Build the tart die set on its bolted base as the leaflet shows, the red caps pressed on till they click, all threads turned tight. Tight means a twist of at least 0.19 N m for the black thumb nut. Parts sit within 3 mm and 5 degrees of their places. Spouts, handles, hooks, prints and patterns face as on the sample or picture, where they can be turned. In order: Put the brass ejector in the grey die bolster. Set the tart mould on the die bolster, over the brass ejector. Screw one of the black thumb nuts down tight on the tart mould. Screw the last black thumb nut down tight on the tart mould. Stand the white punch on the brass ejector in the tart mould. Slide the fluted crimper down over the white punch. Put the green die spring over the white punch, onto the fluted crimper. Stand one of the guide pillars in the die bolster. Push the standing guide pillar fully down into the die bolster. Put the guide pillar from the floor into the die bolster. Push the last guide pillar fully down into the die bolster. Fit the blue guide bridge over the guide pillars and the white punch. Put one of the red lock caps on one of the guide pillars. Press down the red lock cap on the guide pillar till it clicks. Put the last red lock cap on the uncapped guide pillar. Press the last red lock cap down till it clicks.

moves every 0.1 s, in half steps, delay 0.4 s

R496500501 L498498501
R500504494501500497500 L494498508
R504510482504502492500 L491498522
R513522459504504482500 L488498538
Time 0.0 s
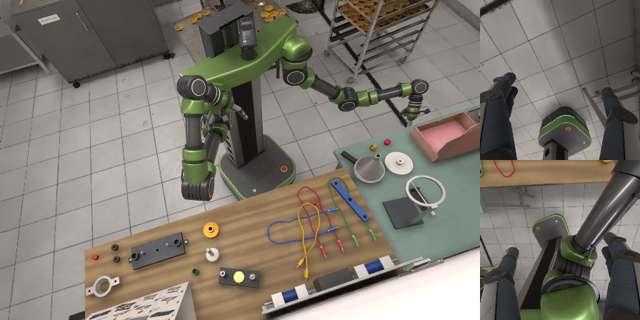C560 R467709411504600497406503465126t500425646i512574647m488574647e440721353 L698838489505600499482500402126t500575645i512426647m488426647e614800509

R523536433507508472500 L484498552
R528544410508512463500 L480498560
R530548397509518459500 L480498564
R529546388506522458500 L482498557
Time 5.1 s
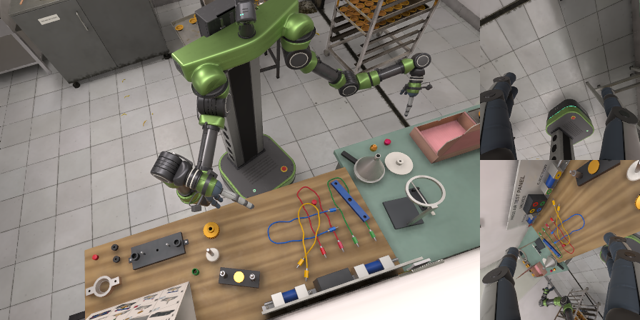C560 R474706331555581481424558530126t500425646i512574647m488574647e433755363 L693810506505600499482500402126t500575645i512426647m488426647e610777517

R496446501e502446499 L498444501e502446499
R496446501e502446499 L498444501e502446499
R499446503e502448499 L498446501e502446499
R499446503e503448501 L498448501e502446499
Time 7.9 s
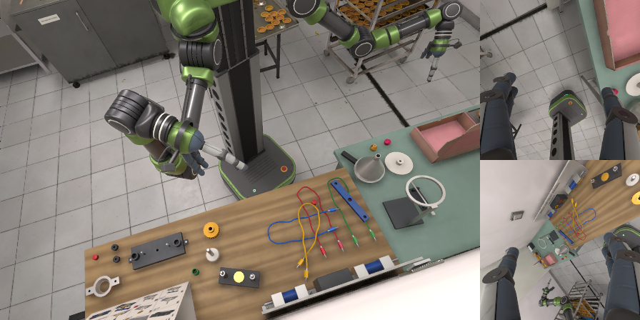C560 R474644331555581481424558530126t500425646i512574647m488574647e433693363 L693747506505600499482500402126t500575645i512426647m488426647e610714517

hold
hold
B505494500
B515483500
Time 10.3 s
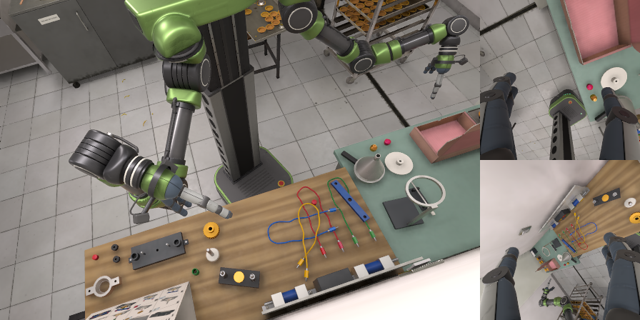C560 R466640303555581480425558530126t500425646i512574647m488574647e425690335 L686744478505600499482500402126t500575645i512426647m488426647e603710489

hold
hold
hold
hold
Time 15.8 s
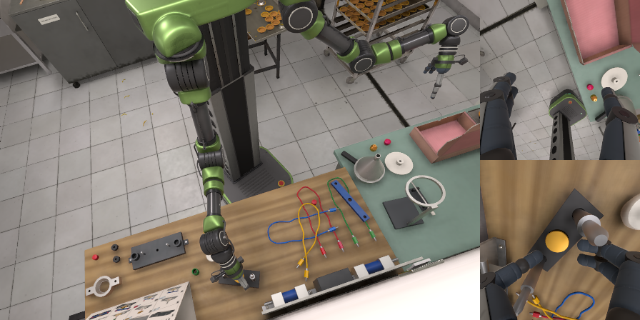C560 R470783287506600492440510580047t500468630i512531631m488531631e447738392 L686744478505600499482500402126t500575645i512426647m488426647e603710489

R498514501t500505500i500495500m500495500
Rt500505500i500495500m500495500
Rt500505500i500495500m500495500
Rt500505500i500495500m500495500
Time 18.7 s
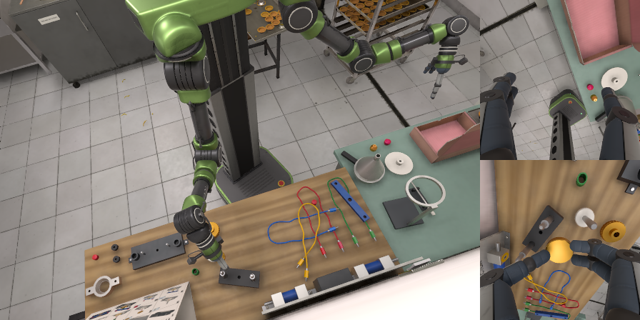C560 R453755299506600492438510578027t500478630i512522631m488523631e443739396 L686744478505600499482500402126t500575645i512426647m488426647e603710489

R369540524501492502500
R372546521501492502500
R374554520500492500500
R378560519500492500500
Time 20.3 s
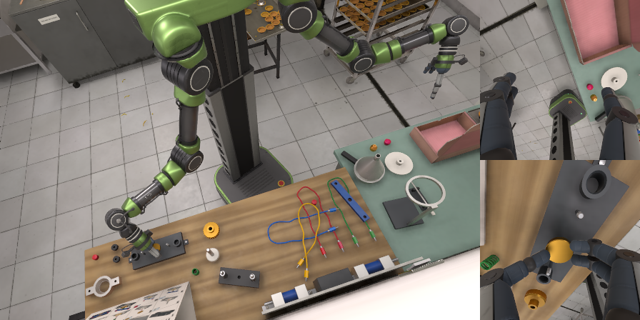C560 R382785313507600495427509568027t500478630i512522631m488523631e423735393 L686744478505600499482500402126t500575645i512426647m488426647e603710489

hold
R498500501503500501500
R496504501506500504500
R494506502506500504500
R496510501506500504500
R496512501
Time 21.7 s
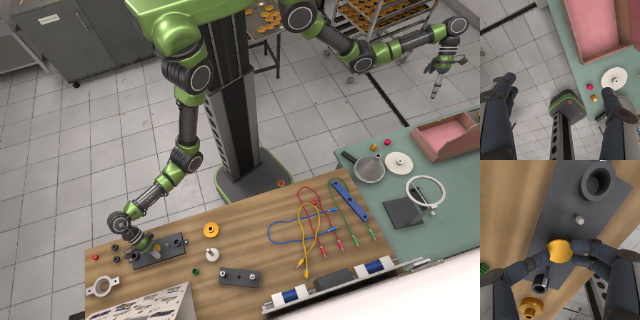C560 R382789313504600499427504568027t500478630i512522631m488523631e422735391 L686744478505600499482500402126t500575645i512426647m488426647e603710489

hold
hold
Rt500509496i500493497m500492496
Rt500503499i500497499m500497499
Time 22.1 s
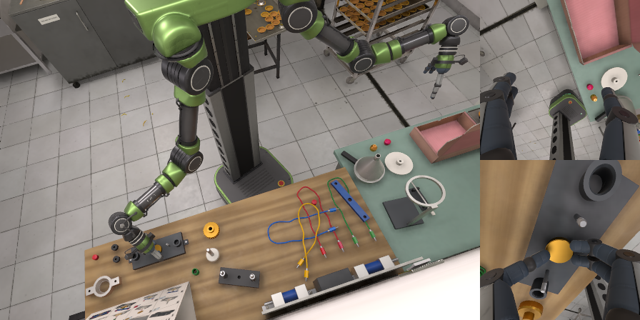C560 R382791313504600499427504568027t500478630i512522631m488523631e422735392 L686744478505600499482500402126t500575645i512426647m488426647e603710489

R498496501t500499500i500501500m500501500
Rt500498500i500502500m500502500
Rt500496500i500504500m500504500
R498494501t500491500i500508500m500508500
R498480501t500491500i500509500m500508500
R498464501
R490444497498500501500
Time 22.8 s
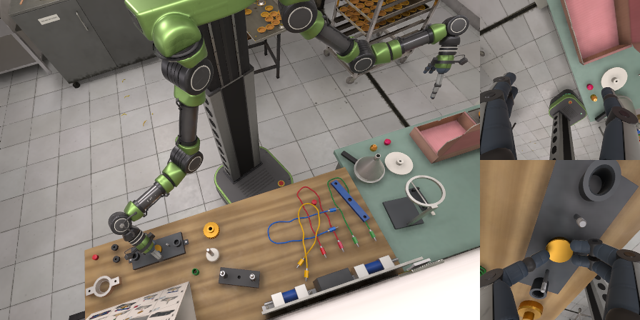C560 R382791313504600499427504568029t500477630i512523631m488524631e422735392 L686744478505600499482500402126t500575645i512426647m488426647e603710489

R477434489495502504500i500501500
R447436474489506512500
R420450458483510519500
R396470445478514527500
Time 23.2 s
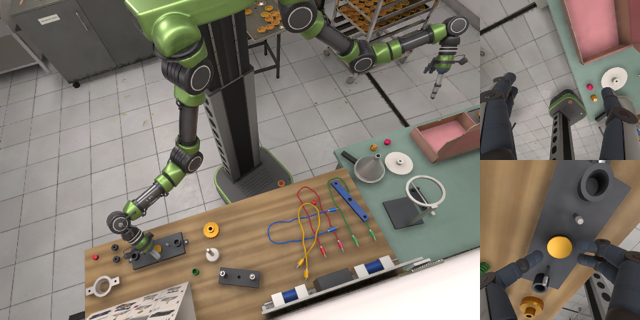C560 R382787313504600498427504568047t500468630i512531631m488531631e422735391 L686744478505600499482500402126t500575645i512426647m488426647e603710489

R386488434474516530500
R382502429475516532500
R383512424475516532500
R386518421476516534500
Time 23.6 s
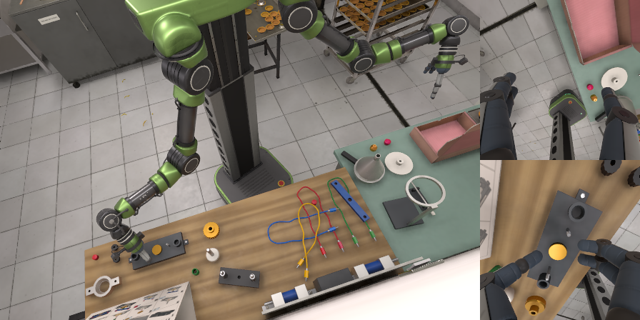C560 R373777308497600492429503571048t500467630i512532631m488532631e420733389 L686744478505600499482500402126t500575645i512426647m488426647e603710489

R390524420476516534500
R399528423478514533500
R410528430481512530500
R432524445486510522500
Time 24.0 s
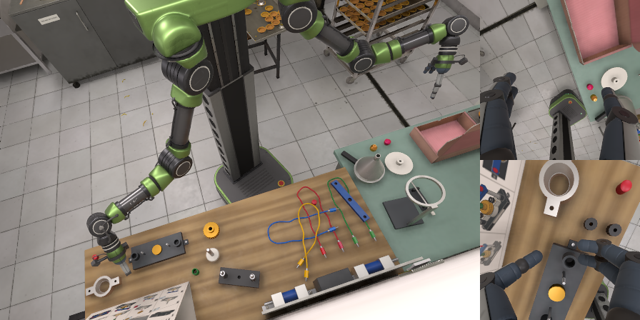C560 R353777295478595480436502577048t500467630i512532631m488532631e413730384 L686744478505600499482500402126t500575645i512426647m488426647e603710489

R453518461
R474510479
R489504491
hold
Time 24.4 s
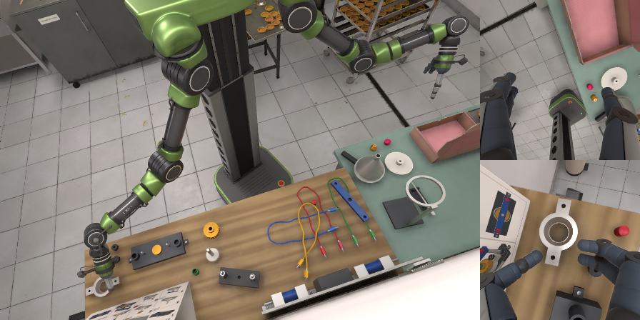C560 R336781282460587471442500581048t500467630i512532631m488532631e407723377 L686744478505600499482500402126t500575645i512426647m488426647e603710489

hold
hold
hold
hold
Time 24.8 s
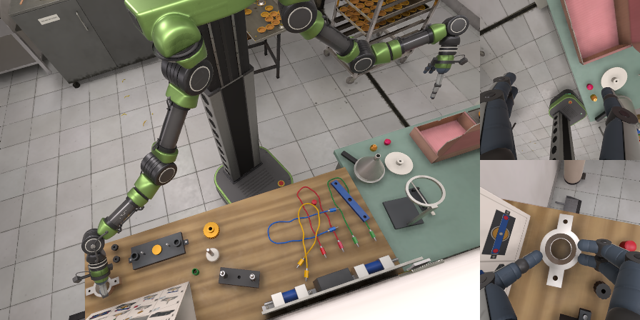C560 R331783278457585470443500582048t500467630i512532631m488532631e403718372 L686744478505600499482500402126t500575645i512426647m488426647e603710489

R501500502
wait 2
Rt500498502i500502502m500501502
Rt500489510i500511509m500510509
Rt500474515i500526515m500526515
Rt500465513i500531513m500531513
Rt500471506i500526507m500526507
Rm500514502
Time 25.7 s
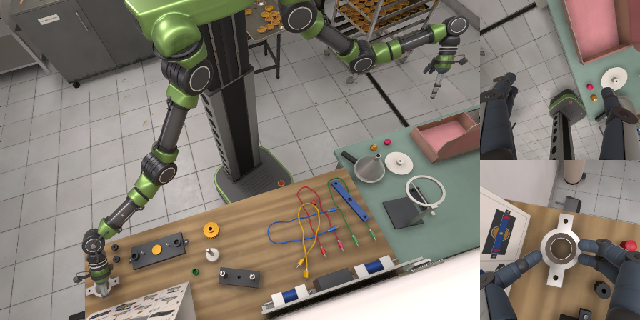C560 R332783278457585470443500582050t500466631i512533632m488533632e403718372 L686744478505600499482500402126t500575645i512426647m488426647e603710489

Rt500493500i500509500m500510500
Rt500497500
Rm500503499
R501498504t500509500i500490500m500491500
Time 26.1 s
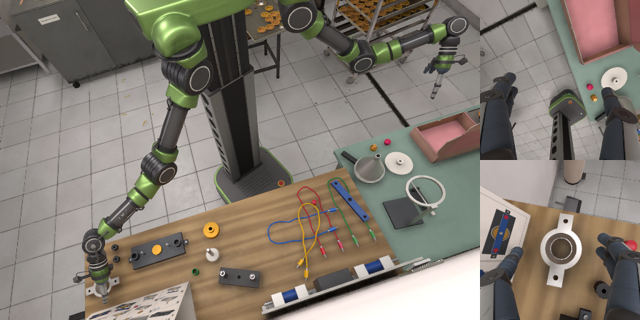C560 R332783278457585470443500582120t500429646i512567647m488567647e403718372 L686744478505600499482500402126t500575645i512426647m488426647e603710489

R505496507t500512500i500488500m500488500
R510490511t500511500i500489500m500489500
R516482516t500510499i500490499m500490499
R514478516t500511499i500489499m500490499
R508474510t500510500i500491500m500490500
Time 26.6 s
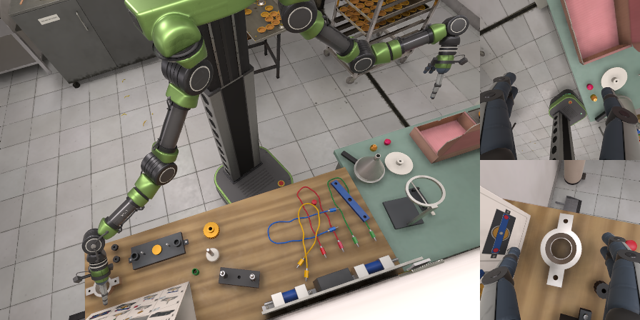C560 R332783278457585470443500582121t500430646i512568647m488568647e403719372 L686744478505600499482500402126t500575645i512426647m488426647e603710489

R496480501499500503500t500505500i500497500m500497500
R489488491t500503500i500497500m500497500
R485502486t500505500i500496500m500496500
R485516486t500512500i500490500m500491500
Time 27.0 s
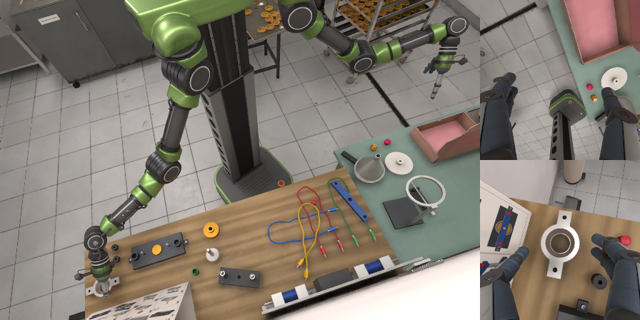C560 R334781281457585470443500582093t500444645i512554646m488555647e406722375 L686744478505600499482500402126t500575645i512426647m488426647e603710489

R488522489t500501500i500499500m500499500
R492522496t500497500i500502500
R496514499
hold
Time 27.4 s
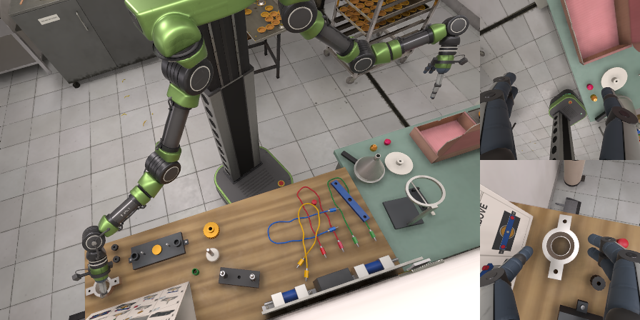C560 R333779279456584470443500582082t500450646i512549646m488550647e405721375 L686744478505600499482500402126t500575645i512426647m488426647e603710489

hold
hold
hold
hold
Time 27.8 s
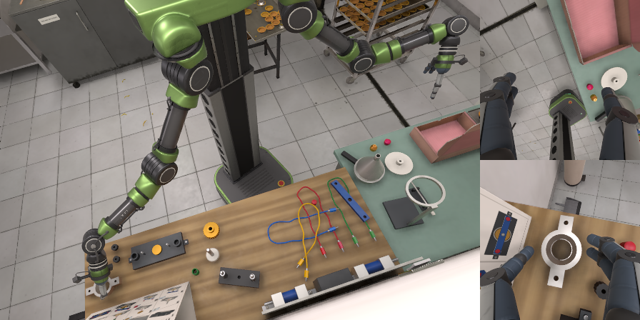C560 R331783278456584470443500582082t500450646i512549647m488549647e403719372 L686744478505600499482500402126t500575645i512426647m488426647e603710489

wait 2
R499512503
R499526503501500497500
R499538503
R499538503t500504500i500496500m500496500
R501538502t500505500i500495500m500495500
R501532502i500495500m500495500
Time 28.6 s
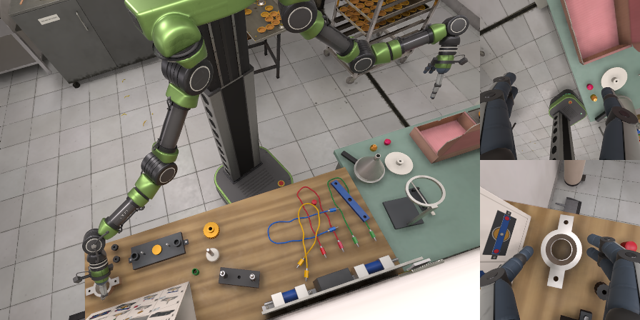C560 R331784278456585470443500582083t500449646i512549647m488549647e403719372 L686744478505600499482500402126t500575645i512426647m488426647e603710489

R501520502t500505500i500495500m500495500
Rt500505500i500495500m500495500
Rt500505500m500496500
Rt500518498i500487499m500487499
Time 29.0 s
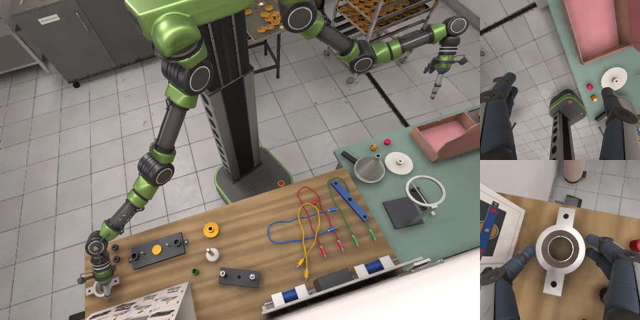C560 R331790278457585470443500582076t500453646i512546646m488546647e401716370 L686744478505600499482500402126t500575645i512426647m488426647e603710489

Rt500530494i500478497m500478497
Rt500533492i500475496m500475496
Rt500533492i500472496m500472496
Ri500472495m500472495
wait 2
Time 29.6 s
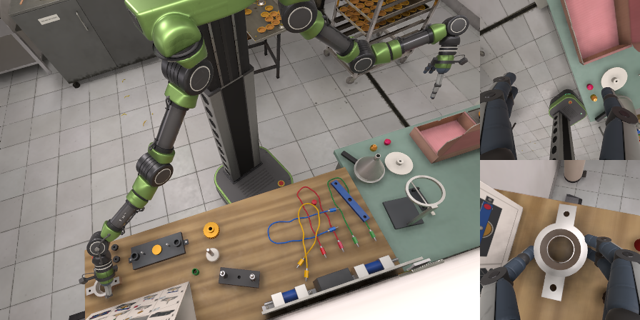C560 R332792278457585470443500582070t500457645i512544646m488544646e400715369 L686744478505600499482500402126t500575645i512426647m488426647e603710489

R498496501
R498492501
R504482505
R512468511
R534450524
R557436537
R577430552500502500500
R589428562
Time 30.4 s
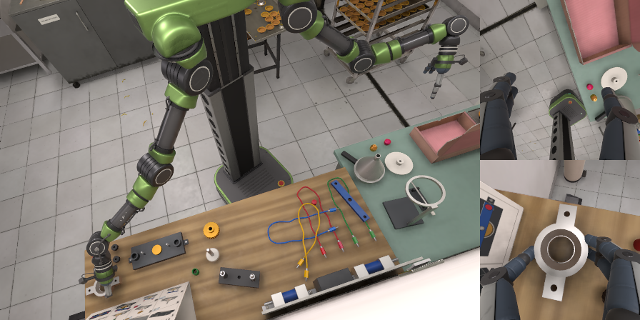C560 R332791278457585470443500582069t500457645i512544646m488544646e401716370 L686744478505600499482500402126t500575645i512426647m488426647e603710489

R597436566500504500500
R601446571
R603458572500504500500
R604466574
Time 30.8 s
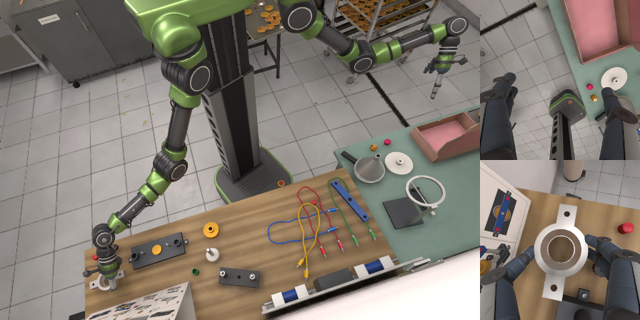C560 R341782284457585470444500583069t500457645i512544646m488544646e410726379 L686744478505600499482500402126t500575645i512426647m488426647e603710489

R606478575
R605490576500502500500
R599504572500502500500
R587512563
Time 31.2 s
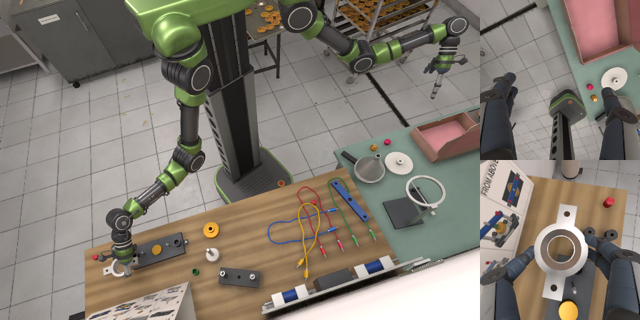C560 R358773296456585471445500584069t500457645i512544646m488544646e424736392 L686744478505600499482500402126t500575645i512426647m488426647e603710489

R565518547500502500500
R543518532
R519512519
R507506508
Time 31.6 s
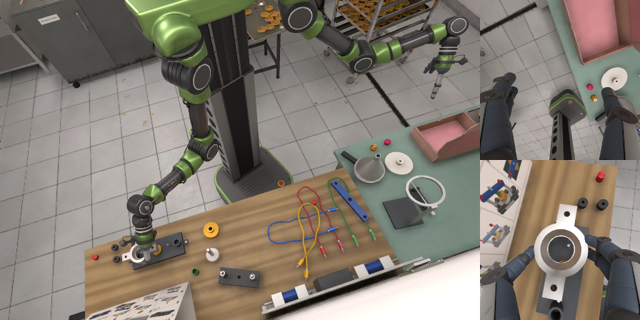C560 R376772308456585472446500584069t500457645i512544646m488544646e437740407 L686744478505600499482500402126t500575645i512426647m488426647e603710489

hold
hold
hold
hold
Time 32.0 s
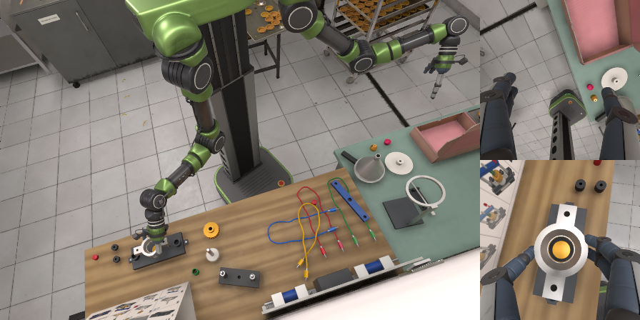C560 R383775313455585472447500585069t500457645i512544646m488544646e444741416 L686744478505600499482500402126t500575645i512426647m488426647e603710489

hold
R498502501
R497506499502500499500
R499510498
R499512498
R500514500
R498514501
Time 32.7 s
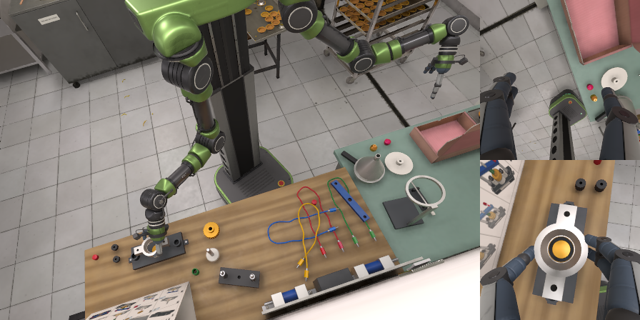C560 R383775313455585472447500585069t500457645i512544646m488544646e444741416 L686744478505600499482500402126t500575645i512426647m488426647e603710489

R498514501
R498512501
R498512501
R499514503
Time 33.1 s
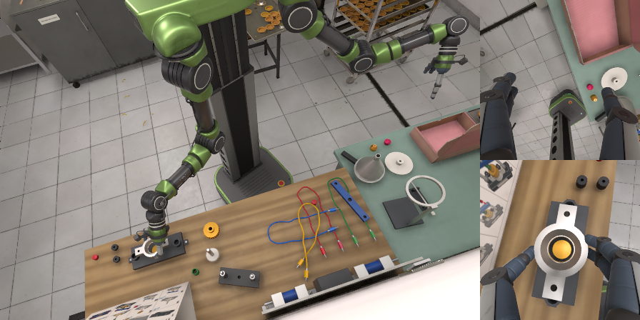C560 R383777313456585473447499585069t500457645i512544646m488544646e444741416 L686744478505600499482500402126t500575645i512426647m488426647e603710489

R499514503
R499514503
R498512501
R498512501
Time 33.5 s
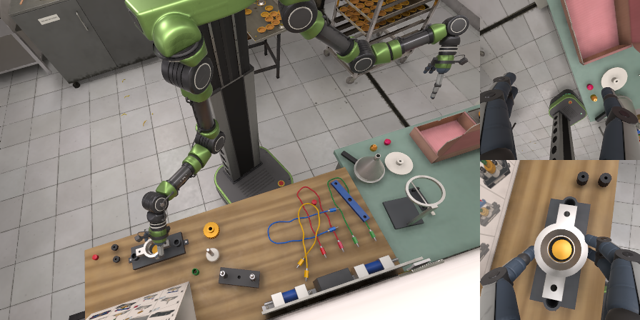C560 R383780313456585473447499585069t500457645i512544646m488544646e444741416 L686744478505600499482500402126t500575645i512426647m488426647e603710489

R498514501
R498514501
R499514503
R499512503
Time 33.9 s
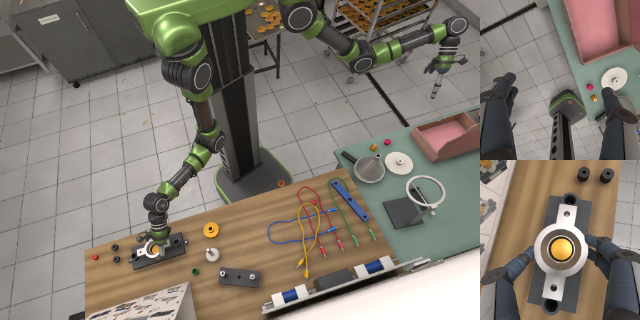C560 R383782313456585473447499585069t500457645i512544646m488544646e444741416 L686744478505600499482500402126t500575645i512426647m488426647e603710489

R499512503
R498514501
R498510501
R498506501
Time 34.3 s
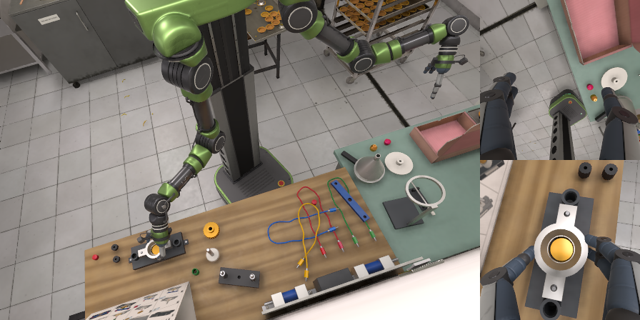C560 R383785313456585473447499585069t500457645i512544646m488544646e444741416 L686744478505600499482500402126t500575645i512426647m488426647e603710489

hold
hold
hold
Rt500531494i500473496m500473496
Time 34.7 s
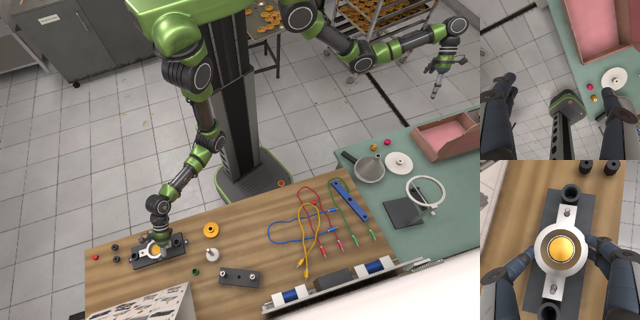C560 R383787313456585473447499585069t500457645i512544646m488544646e444741417 L686744478505600499482500402126t500575645i512426647m488426647e603710489

Rt500515498i500487499m500487499
Rt500499500i500500501m500500501
R498498501t500498500i500502500m500502500
Rt500498500i500503500m500503500
R498496501t500497500i500503500m500503500
R498494501t500494500i500505500m500505500
R498482501i500503500m500503500
R496470501
R492462501
R483460500501500497500t500506501i500496500m500496500
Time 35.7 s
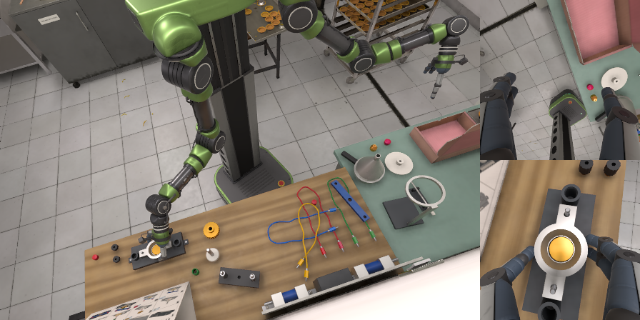C560 R383787313456585473447499585076t500454645i512547647m488547647e444741417 L686744478505600499482500402126t500575645i512426647m488426647e603710489

R459458497506496492500t500513501i500488500m500488500
R431458496511492483500t500513500
R401462496517488475500t500512500i500488500m500488500
R379470499521484469500t500512500i500488500m500488500
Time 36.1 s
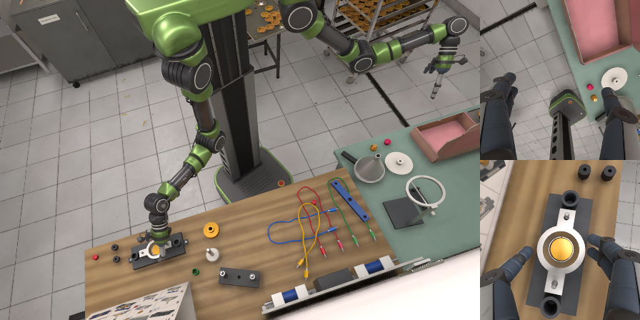C560 R383783313456585473447499585084t500449645i512550647m488550647e444741416 L686744478505600499482500402126t500575645i512426647m488426647e603710489

R367482501524480466500t500512500i500488500m500488500
R362494505524480466500t500503499i500497499m500497499
R365512508526480466500t500513497i500490498m500490498
R369526513527480467500t500503500i500498500m500498500
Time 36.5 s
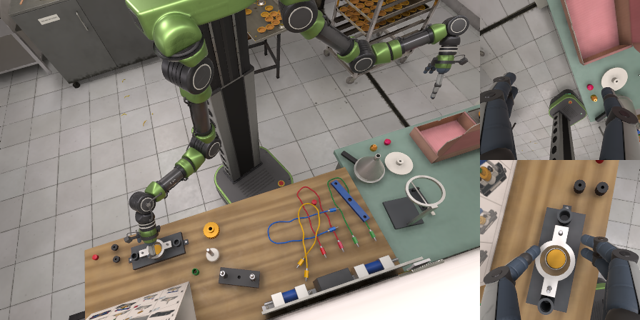C560 R374776313463590476444499583059t500462646i512538647m488539647e437740408 L686745478505600499482500402126t500575645i512426647m488426647e603710489

R384538515526482472500t500513497i500490498m500490498
R403544514523484475500t500497501i500500501m500499501
R432542513516490484500
R458534512509494490500
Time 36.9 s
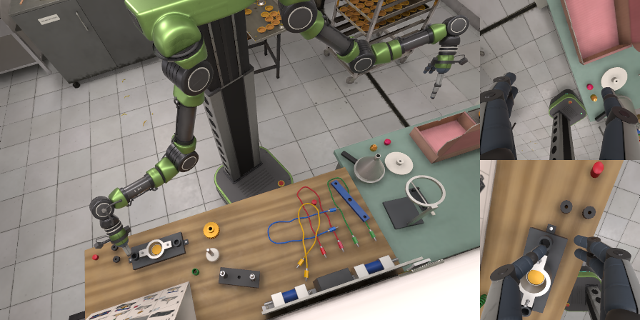C560 R353775313483598486435500576040t500472645i512529646m488529646e415732391 L686744478505600499482500402126t500575645i512426647m488426647e603710489

R482522508
hold
hold
R499500503
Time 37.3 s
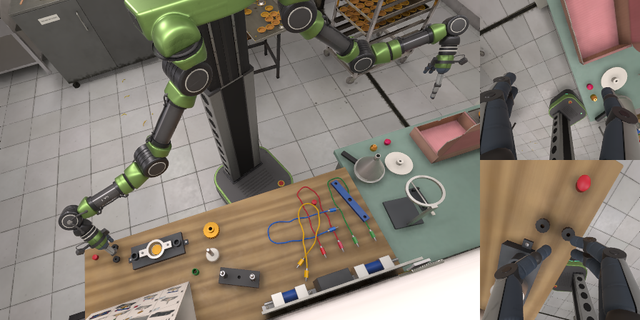C560 R335782315499600498428500569030t500476645i512524646m488524646e393716379 L686744478505600499482500402126t500575645i512426647m488426647e603710489

hold
hold
hold
hold
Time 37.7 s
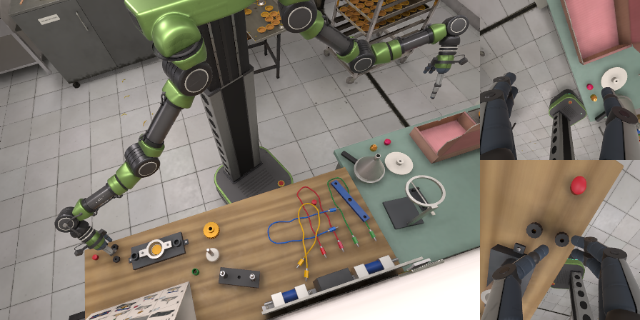C560 R333785316500600500427500568034t500474645i512525647m488525647e389712378 L686744478505600499482500402126t500575645i512426647m488426647e603710489

R499510503
R498522505
R498532505
R497536503t500503500i500496500m500496500
R499534503t500504500i500495500m500495500
R499528503t500504500i500495500m500495500
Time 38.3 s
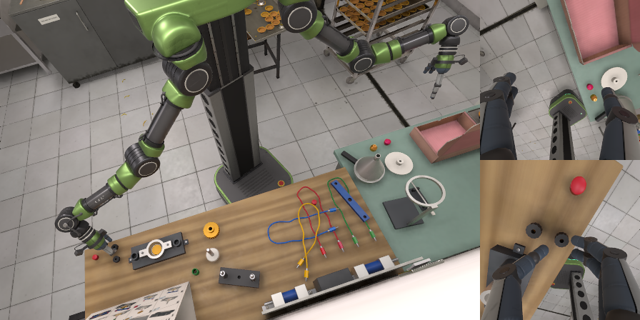C560 R333785316500600500427500568034t500474645i512525647m488525647e389712378 L686744478505600499482500402126t500575645i512426647m488426647e603710489

Rt500504500i500495500m500495500
R501508502t500504500i500495500m500495500
Rt500504500i500495500m500495500
Rt500504500i500495500m500495500
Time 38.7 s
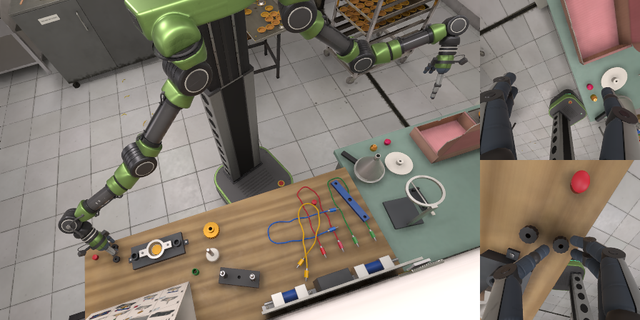C560 R333791317501600500427500568029t500476645i512523647m488522647e387709376 L686744478505600499482500402126t500575645i512426647m488426647e603710489

Rt500501499i500498499m500498499
Rt500506498i500495498m500495498
Rt500511496i500492497m500492497
Rt500513495i500491496m500491496
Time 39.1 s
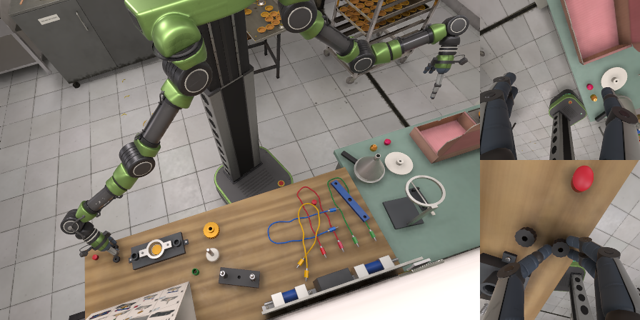C560 R333793317500600500427500568020t500480645i512518647m488517647e386708376 L686744478505600499482500402126t500575645i512426647m488426647e603710489

Ri500490496m500490496
hold
Rt500511496m500490497
hold
hold
